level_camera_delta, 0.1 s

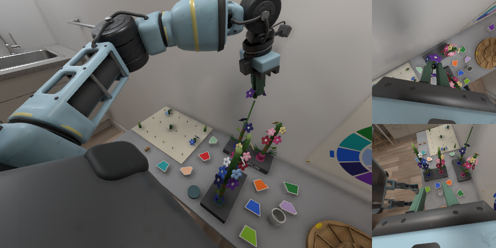R 306 193 100, -54 73 41, 61 0 79, 42. L 227 218 404, 35 93 7, 20 0 -98, 13. Base. Head 44 42. Camera 522, 0 67 74, 100 0 0

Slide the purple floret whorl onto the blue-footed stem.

R499500500500500500500 L503511498500500499487 B500500500
